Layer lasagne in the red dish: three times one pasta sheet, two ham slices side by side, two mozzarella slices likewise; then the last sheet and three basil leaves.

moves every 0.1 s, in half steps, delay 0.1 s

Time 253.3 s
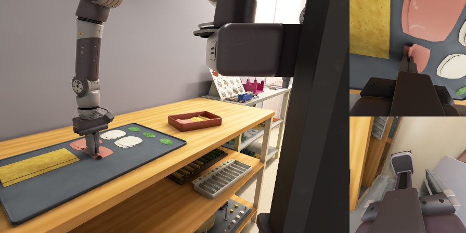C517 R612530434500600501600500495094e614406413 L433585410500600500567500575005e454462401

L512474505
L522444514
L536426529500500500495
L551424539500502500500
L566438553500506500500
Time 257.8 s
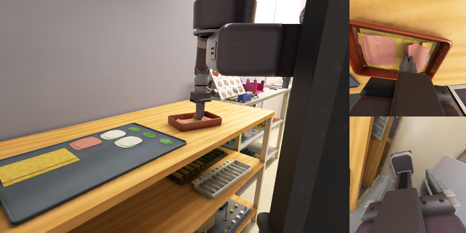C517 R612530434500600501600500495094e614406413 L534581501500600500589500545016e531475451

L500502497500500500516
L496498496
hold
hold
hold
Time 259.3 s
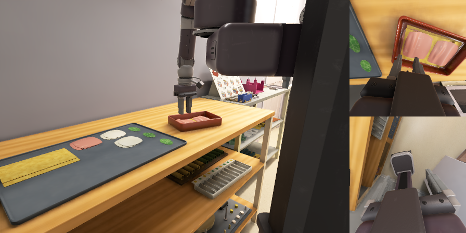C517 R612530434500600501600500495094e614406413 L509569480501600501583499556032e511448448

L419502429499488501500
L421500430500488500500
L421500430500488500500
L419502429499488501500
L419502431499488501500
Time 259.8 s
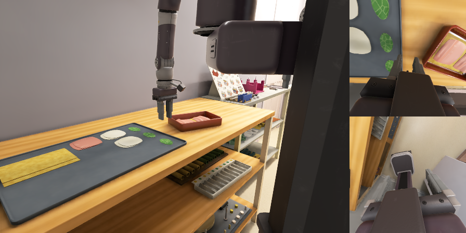C517 R612530434500600501600500495094e614406413 L486570461501600501576499565032e492446440

L422504428499486501500
L421510430500486503500
L422518431500486503500
L425532434500490500500
L433542440
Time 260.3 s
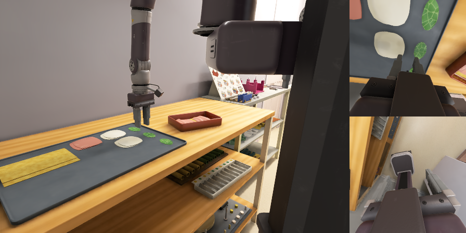C517 R612530434500600501600500495094e614406413 L465573443500600501568499574032e474450427

L448546454
L465540467
L483524483
hold
hold
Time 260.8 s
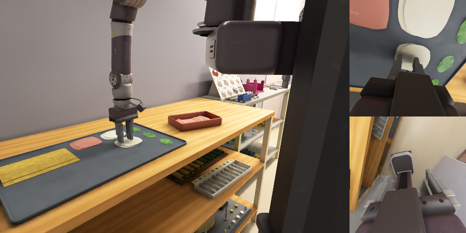C517 R611530434500600501600500495094e615406413 L454583434501600501567499574032e467458422

hold
L501506501
L501512501
L501508501
hold
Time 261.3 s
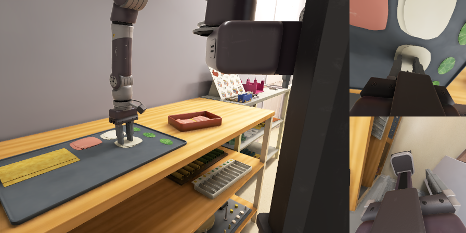C517 R612530434500600501600500495094e614406413 L454584434500600501567499574032e467460422

hold
hold
L501502501500500500493
L501502501500500500490
L501502501500500500490
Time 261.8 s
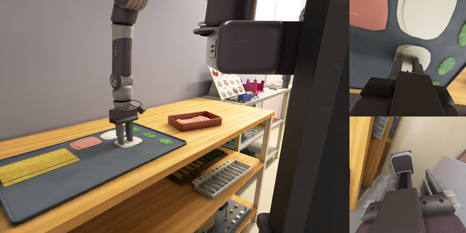C517 R612530434500600501600500495094e614406413 L454584434500600500567499574022e467460422

L503502500500500500490
L504502501501500501490
L504502501501500501496
hold
hold
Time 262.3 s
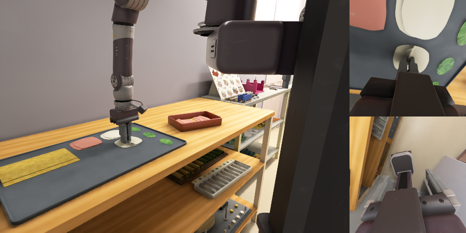C517 R612530434500600501600500495094e614406413 L454584435500600501567500574008e467460423

L503502500500500500495
hold
hold
hold
L510472506
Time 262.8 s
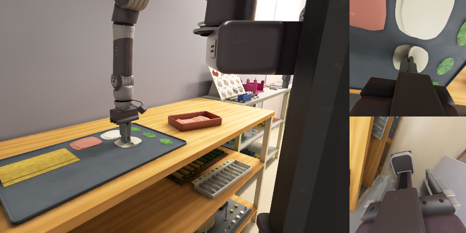C517 R612530434500600501600500495094e614406413 L454584435500600501567500574004e467460423

L519442514
L537426527
L552422541499502499500
L564436554499510499500
L573456565500518500500
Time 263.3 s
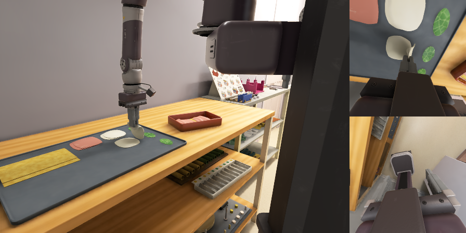C517 R612530434500600501600500495094e614406413 L467566446499600500570500571004e478443429

L578472569501520499500
L579482570501518499500
L584486571501516499500
L584486571501516499500
L584488571501516499500
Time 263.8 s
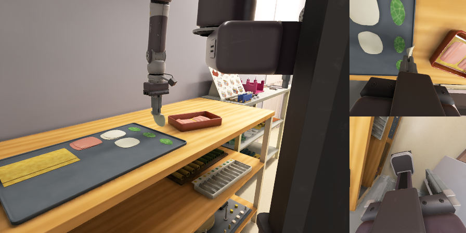C517 R611530434500600501600500495094e614406413 L486563464500600500580500560004e496440440

L582490573500516500500
L584494574500516500500
L582498573501512499500
L582502570501512499500
L579502570501512499500
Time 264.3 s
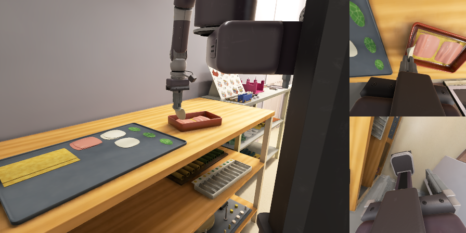C517 R612530434500600501600500495094e614406412 L511562485499600499587501549004e514445447

L569500558501510499500
L552500544501508499500
L530500524
hold
hold
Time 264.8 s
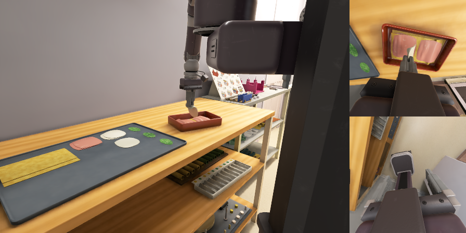C517 R612530434500600501600500495094e614406412 L520563493500600500589500545004e522450450

hold
hold
hold
L491518495
L480540490
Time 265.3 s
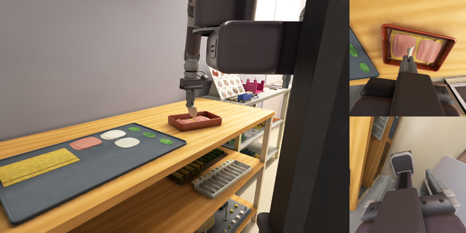C517 R612530434500600501600500495094e614406412 L519566493500600500589500545004e521452450

L474542485
L474534485
L472532483
L473530482
L481528486
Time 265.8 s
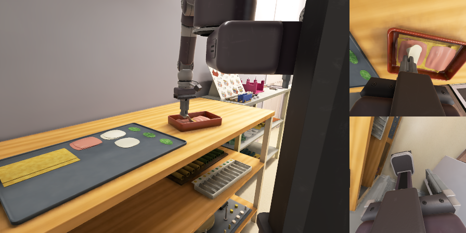C517 R612530434500600501600500495094e614406412 L512575489500600500589500545004e516460450

L485524492
L500524497
L509520502501502501512
L507510501
L501502499500500500516
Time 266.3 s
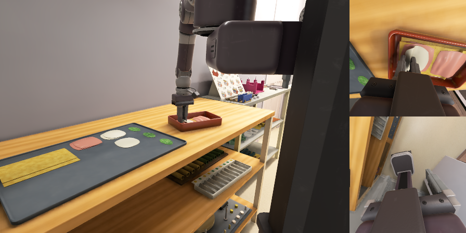C517 R612530434500600501600500495094e614406412 L511581489500600500590500544029e516465450

L498498496
L497498495
hold
hold
hold
L501466499
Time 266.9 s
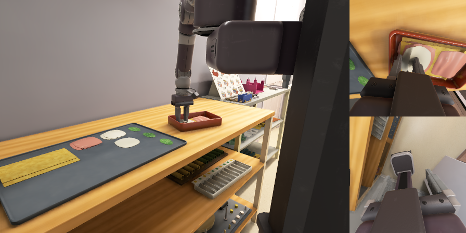C517 R612530434500600501600500495094e614406412 L510581489500600500589500545032e515465450

L495438493
L476438473500494500500
L453452450500490500500
L435474435500486500500
L426494427500484500500
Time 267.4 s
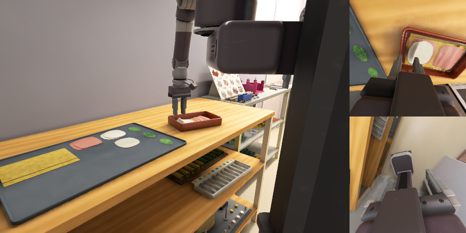C517 R612530434500600501600500495094e614406412 L501569480500600501586500551032e508450447

L423502424499484499500
L425502425500486500500
L424504423499486501500
L426504421499484501500
L426504424499484501500
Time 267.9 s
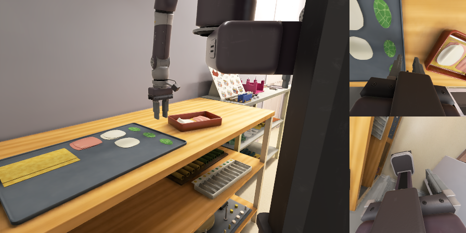C517 R612530434500600501600500495094e614406413 L482570462501600501579499561032e490447438

L426504424499484501500
L426510424500482500500
L427520425500480500500
L429534426499486501500
Re501500499 L436544433e439542460
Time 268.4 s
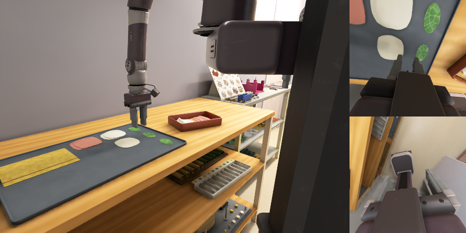C517 R612530434500600501600500495094e614406413 L462574442501600501568499573032e473450425

L452546449
L467542465
L483524483500498503500
hold
hold
